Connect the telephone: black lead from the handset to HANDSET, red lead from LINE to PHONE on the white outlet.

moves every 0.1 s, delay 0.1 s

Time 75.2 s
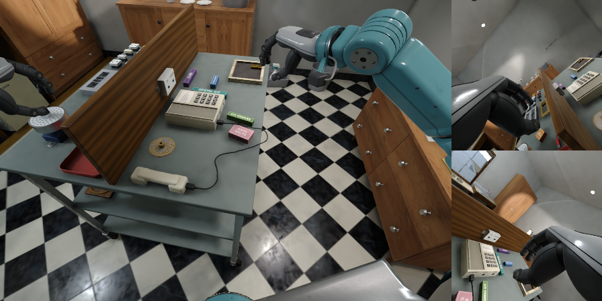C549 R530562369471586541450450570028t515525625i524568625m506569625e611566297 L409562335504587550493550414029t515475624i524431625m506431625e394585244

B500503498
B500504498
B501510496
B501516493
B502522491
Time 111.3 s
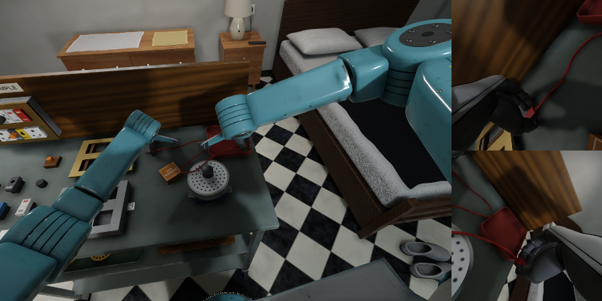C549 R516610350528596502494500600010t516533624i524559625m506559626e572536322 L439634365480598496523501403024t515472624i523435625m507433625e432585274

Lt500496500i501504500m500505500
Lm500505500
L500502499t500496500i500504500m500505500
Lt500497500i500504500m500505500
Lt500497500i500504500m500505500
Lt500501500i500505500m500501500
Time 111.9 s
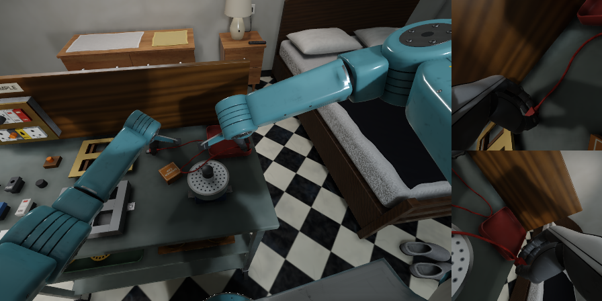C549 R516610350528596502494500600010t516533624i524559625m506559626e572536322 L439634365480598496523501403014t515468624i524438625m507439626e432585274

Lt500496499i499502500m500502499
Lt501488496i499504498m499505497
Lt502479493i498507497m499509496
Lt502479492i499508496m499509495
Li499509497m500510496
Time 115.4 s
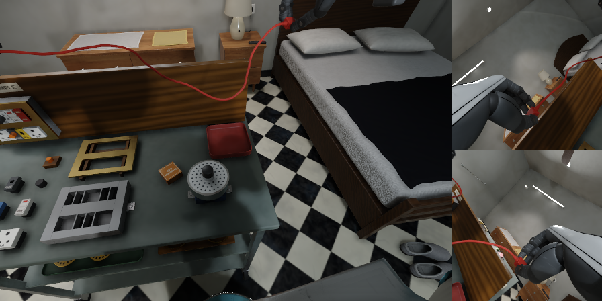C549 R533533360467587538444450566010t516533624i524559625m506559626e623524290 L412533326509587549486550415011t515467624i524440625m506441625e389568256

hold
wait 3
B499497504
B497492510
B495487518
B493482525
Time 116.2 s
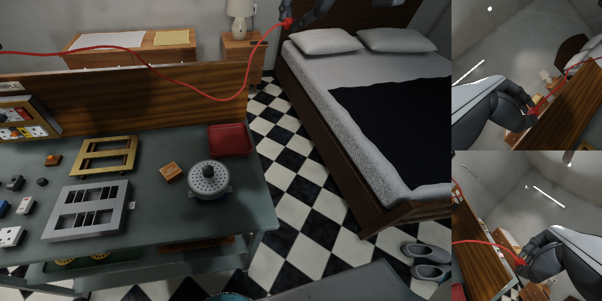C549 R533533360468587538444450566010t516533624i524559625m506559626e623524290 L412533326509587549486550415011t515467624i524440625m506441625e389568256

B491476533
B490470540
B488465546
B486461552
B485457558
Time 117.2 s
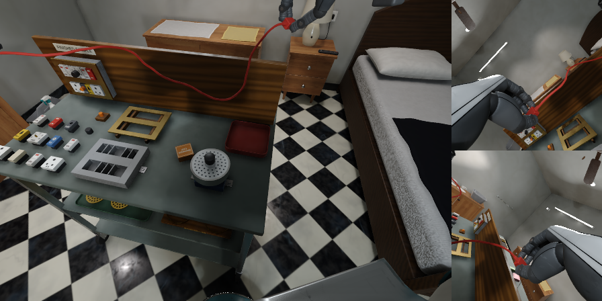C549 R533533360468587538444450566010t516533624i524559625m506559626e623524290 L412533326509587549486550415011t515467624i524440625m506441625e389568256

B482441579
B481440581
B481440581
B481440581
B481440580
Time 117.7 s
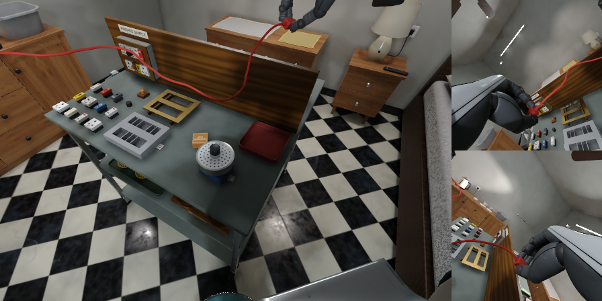C549 R533533360468587538444450566010t516533624i524559625m506559626e622524290 L412533326509587549486550415011t515467624i524440625m506441625e389568256

B482442578
B483444576
B483446573
B483449569
B484453564
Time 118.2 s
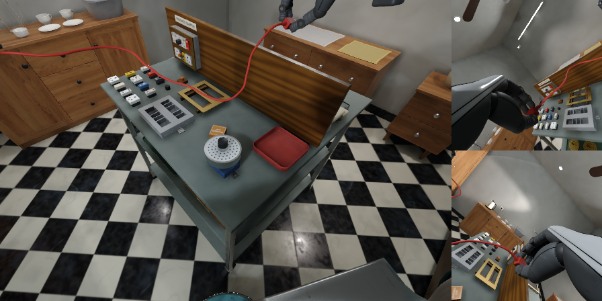C549 R533533360467587538444450566010t516533624i524559625m506559626e622524290 L412533326509587549486550415011t515467624i524440625m506441625e389568256

B485456559
B487460554
B488465548
B489470541
B491475534
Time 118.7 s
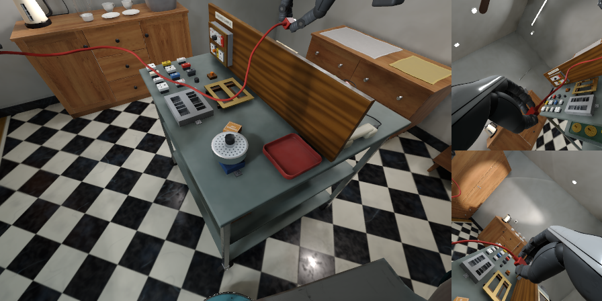C549 R533533360467587538444450566010t516533624i524559625m506559626e622524290 L412533326509587549486550415011t515467624i524440625m506441625e388568256

B493480527
B495486520
B497492512
B498497505
B499497501
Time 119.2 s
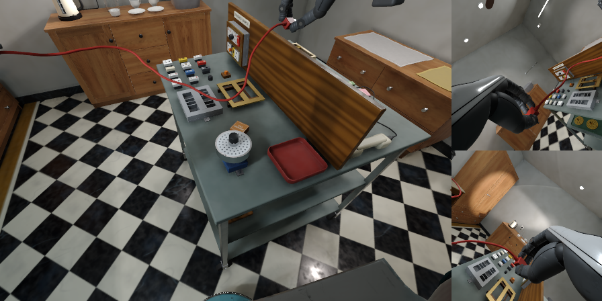C549 R533533360467587538444450566010t516533624i524559625m506559626e622524290 L412533326509587549486550415011t515467624i524440625m506441625e388568256

B500494500
B501490501
B500485502
B500481502
B500477502
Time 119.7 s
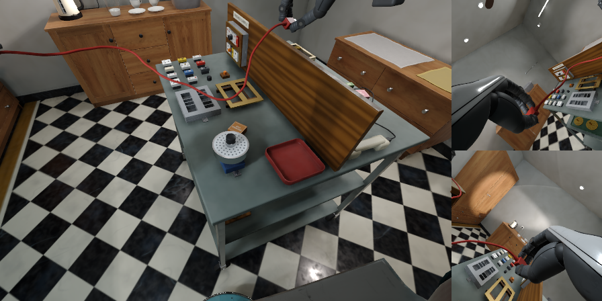C549 R533533360468587538444450566010t516533624i524559625m506559626e623524290 L412533326509587549486550415011t515467624i524440625m506441625e389568256

B501473503
B501468504
B501465504
B501462505
B501458505
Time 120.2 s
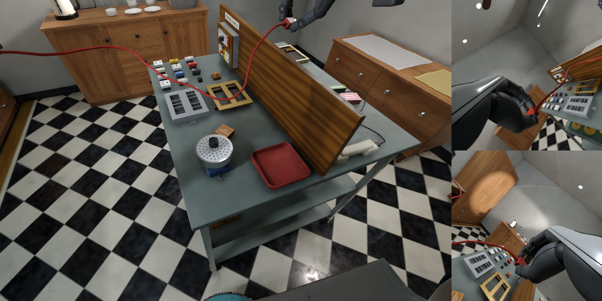C549 R533533360468587538444450566010t516533624i524559625m506559626e623524290 L412533326509587549486550415011t515467624i524440625m506441625e389568256

B501454505
B501451506
B501448506
B501445506
B501443507
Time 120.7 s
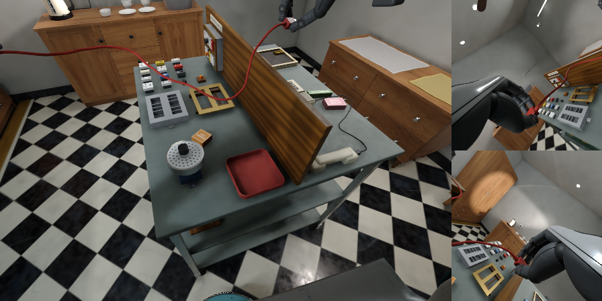C549 R533533360468587538444450566010t516533624i524559625m506559626e623524290 L412533326509587549486550415011t515467624i524440625m506441625e389568256

R501500500 B501440507
B502437507
B502435508
B502434508
B501432508
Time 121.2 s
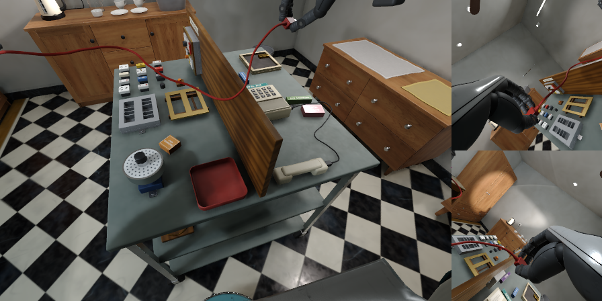C549 R533533360467587538444450566010t516533624i524559625m506559626e623524290 L412533326509587549486550415011t515467624i524440625m506441625e389568256

B501430508
B502429508
B502428508
B502427509
B502426509
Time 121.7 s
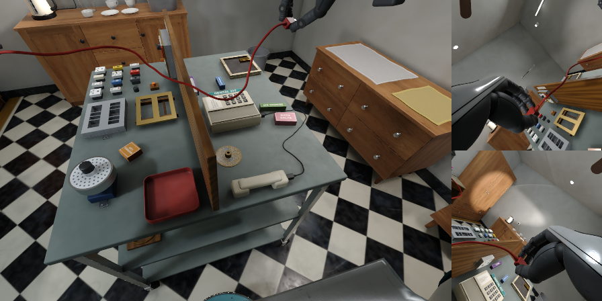C549 R533533360467587538444450566010t516533624i524559625m506559626e622524290 L412533326509587549486550415011t515467624i524440625m506441625e389568256

B502426509
B502426509
B502426509
B502427508
B502428508
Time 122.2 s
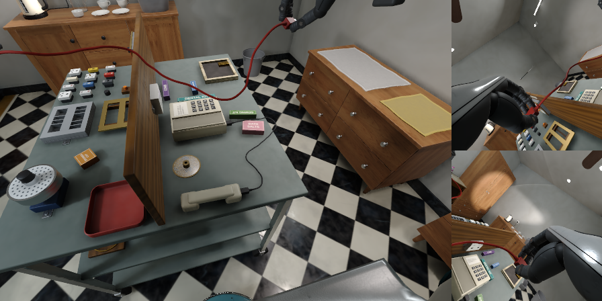C549 R533533360467587538444450566010t516533624i524559625m506559626e623524290 L412533326509587549486550415011t515467624i524440625m506441625e389568256

Rt501520493i498488495m500492497 B502429508
B501430508
B501431508
B502432508
Lt500487496m500506498 B502434508
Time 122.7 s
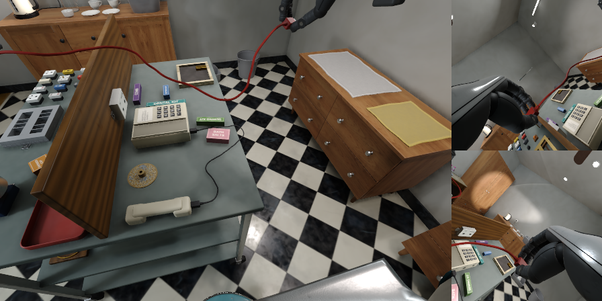C549 R533533360467587538444450566010t515533624i524558625m507559626e622524290 L412533326509587549486550415011t515467624i524440625m506441625e389568256

B502437508
B501439507
Rt504521493i497490496m499491496 B501442507
B501444506
B501447506
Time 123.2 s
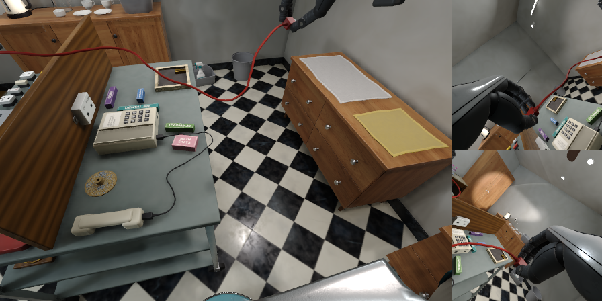C549 R533533360467587538444450566010t515533624i524558625m507559626e622524290 L412533326509587549486550415011t515467624i524440625m507441626e388568256

B501450506
B501454506
B501457505
B501460504
B501464504
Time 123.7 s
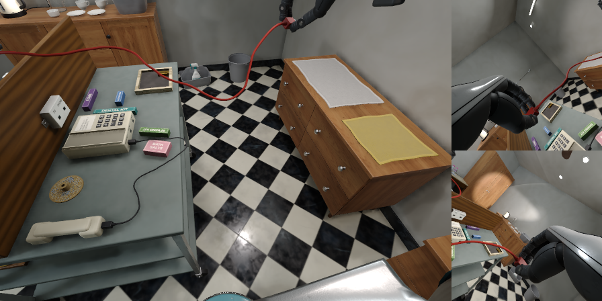C549 R533533360467587538444450566010t516534624i523559625m507559626e622524290 L412533326509587549486550415011t515467624i524440625m507441626e389568256

B501468504
B501472504
B501476503
B500480502
B500484502
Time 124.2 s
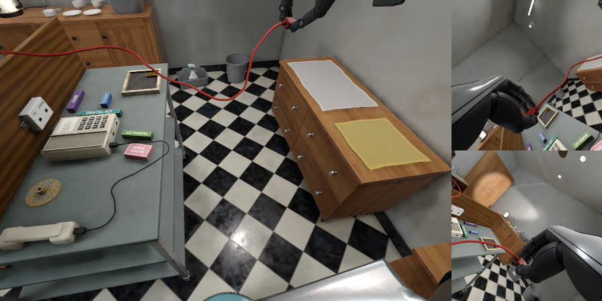C549 R533533360467587538444450566010t516534624i523559625m507559626e622524290 L412533326509587549486550415011t515467624i524440625m507441626e388568256

B500488501
B500492501
Lt501487496m499507497
B502498502
B505495506
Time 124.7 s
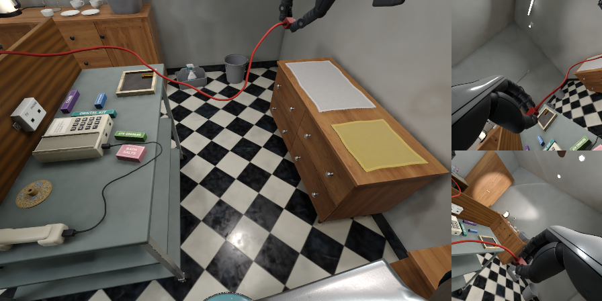C549 R533533360467587538444450566010t516534624i523559625m507559626e622524290 L412533326509587549486550415011t515467624i524440625m507441626e388568256

B510490511
B514486516
B518481521
B523477526
B527474531
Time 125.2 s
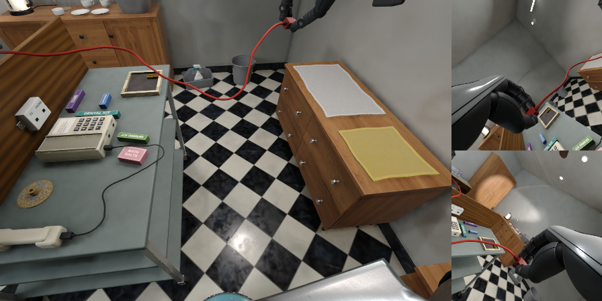C549 R533533360468587538444450566010t516534624i523559625m507559626e623524290 L412533326509587549486550415011t515467624i524440625m506441626e389568256

B530471535
Ri499489496m499490495 B534467539
B537464543
B540462546
B543459549
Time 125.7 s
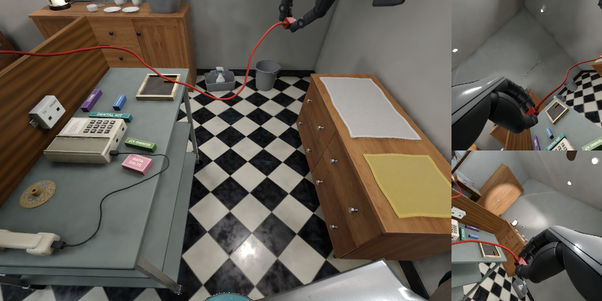C549 R533532360468587538444450566010t516533624i524559625m507559626e623524290 L412533326509587549486550415011t515467624i524440625m506441626e389568256

B546457552
B548455554
B549454556
B551453558
B552452559
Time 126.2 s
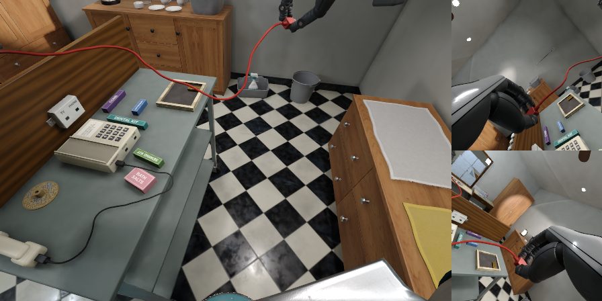C549 R533533360467587538444450566010t516533624i524559625m507559626e622524290 L412533326509587549486550415011t515467624i524440625m506441626e388568256

B552451559
B552451559
B552452558
B551453558
B550453557
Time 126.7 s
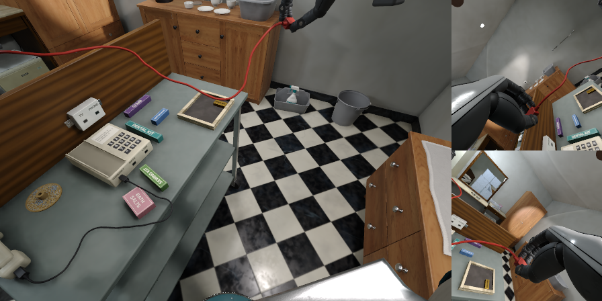C549 R533533360467587538444450566010t516533624i524559625m507559626e622524290 L412533326509587549486550415011t515467624i524440625m506441626e388568256

B549454555
B547456553
B545458551
B542460548
B539463545
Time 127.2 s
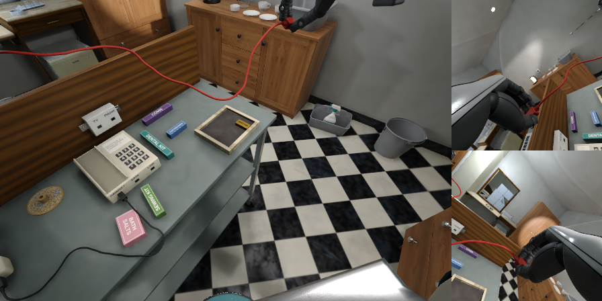C549 R533533360467587538444450566010t516533624i524559625m507559626e622524290 L412533326509587549486550415011t515467624i524440625m506441626e388568256

B536466542
Lt502487496i498507498m500508496 B532468538
B529472533
B525476528
B521479524
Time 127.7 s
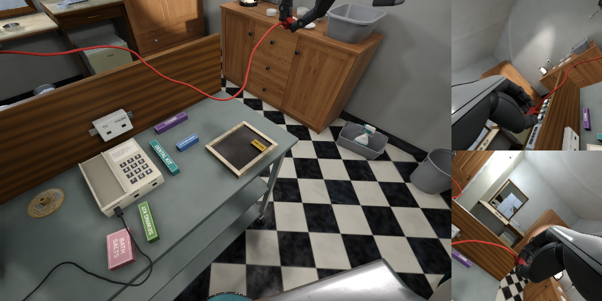C549 R533533360467587538444450566010t516533624i524559625m507559626e622524289 L412533326509587549486550415011t516467624i523440625m506441625e388568256

B516483520
B512487515
B508492509
B504496504
hold
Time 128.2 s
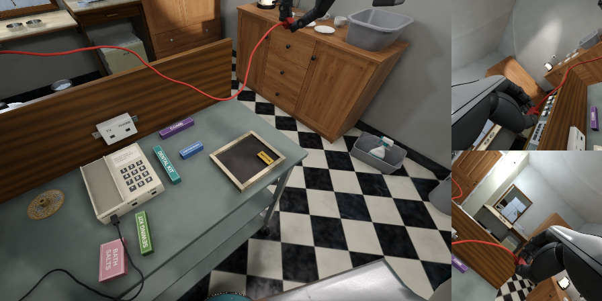C549 R533533360467587538444450566010t516533624i524559625m507559626e622524289 L412533326509587549486550415011t516467624i523440625m507441625e388568256

hold
hold
hold
hold
hold
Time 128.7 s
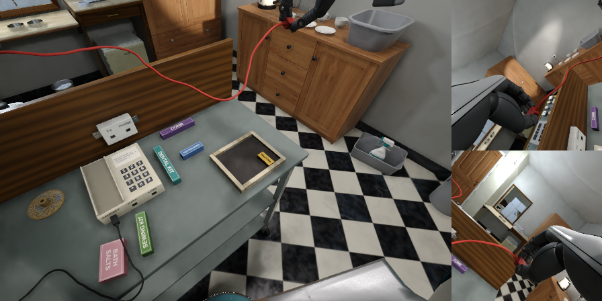C549 R533533360467587538444450566010t516533624i524559625m507559626e623524290 L412533326509587549486550415011t516467624i523440625m507441625e389568256

hold
hold
R497506497501495498500 L506505504498499501500
R494513493501489495500i498490497 L513511509495499502500t500487496m499506498
R491521490502484492500 L519516514493498503500
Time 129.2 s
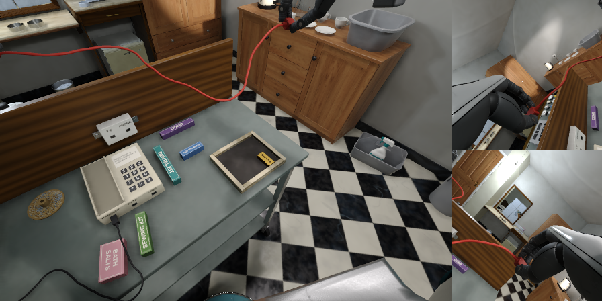C549 R533533359467587538442450564010t516533624i524559625m507559626e623524290 L413534327508587548486549414011t516467624i523440625m507441625e389568256

R489526488503479490500 L523520517491497505500
R487528486503477490500 L527523518490497505500
R486528485503476490500 L528524519489497505500
R486529485503476489500 L529525520489497505500
R486529485503476488500 L528525521490497505500t501486495m500508496
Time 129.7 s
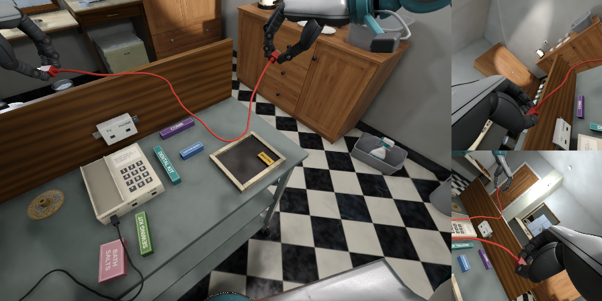C549 R527547352470590530415460535010t516534624i524559626m507559626e621527292 L425545335499595533487532406011t515467624i523440625m506441626e395566265

R486529485504476489500 L527526520490497505500t501487496i499506498m500507497
R486529484504475489500e486499515 L525528519490497505500
R486530484503476489500e484499517 L521531518490498505500t501485495i499507497m500508496
R484531484503476489500 L517534516491499504500t501487496m500507497
R481534482503476489500 L512533514494500503500t501485495m500508496
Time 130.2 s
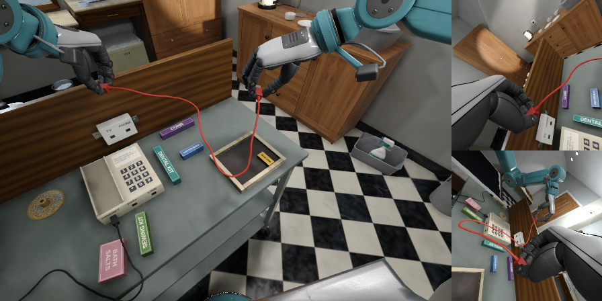C549 R519563343477594524403479491010t516534624i524559626m507559626e615527300 L439560345488598513490512401011t515467624i523440625m506441625e406564275

R479536481503476490500 L507530511495500502500t501487496i499506498m499506497
R476540479502477491500 L502529508496501501500
R473542478501479492500e467506523 L499529506497501501500
R471541478501483494500e466508521 L496529505498501501500
R470541478500486496500e466514519 L494528504499502500500
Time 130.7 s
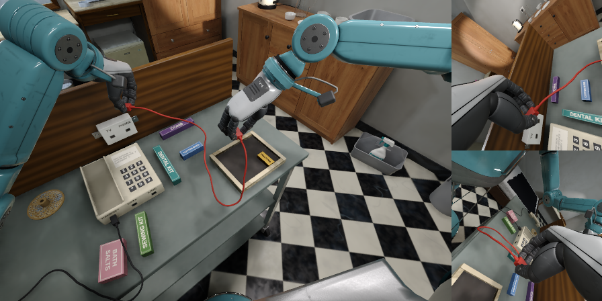C549 R508584332485597520414497450010t516534624i524559626m507559625e600531312 L442577351485599503489502401011t515467624i523440625m506441625e411569276

R470541478499489497500e465517517 L492528503499502500500
R469540479498491498500e466518514 L490527502499502500500
R467539479498492499500e463519512 L489526501500503500500
R467538480499493499500 L489527500500503499500
R467532482499495499500 L488527500500502499500
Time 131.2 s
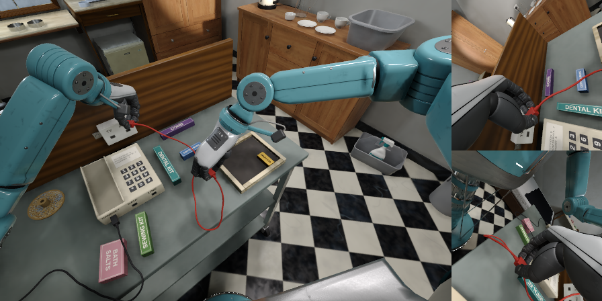C549 R491606321486598515426500433010t516534624i524559626m507559625e581540320 L437592352484599502485500401011t515467624i523440625m506441625e409575271

R467526484499498499500 L488527501500502499500
R467521486499500499500 L488526501500503499500
R467517488499502498500t501520492m499491496e464507501 L489526500500503500500
R467515489499504498500e463504500 L489525500500502500500
R467513489500504499500e465504498 L490522501500502499500
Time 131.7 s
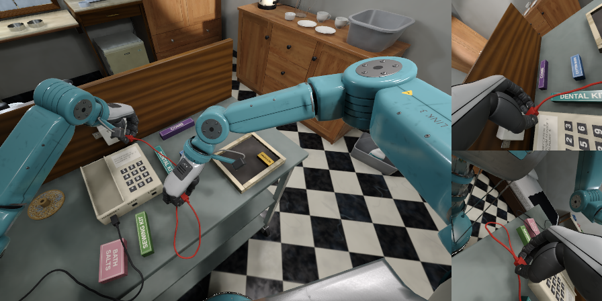C549 R473620312489599512428501430010t516534624i524559626m507559626e561548322 L431606352486599502481500402011t515467624i523440625m506441625e406581264

R472511491500503499500 L493516501
R480508493500503499500 L496510500501501500500
R490504496 L498505500
R497501499
R500500501 L500500500
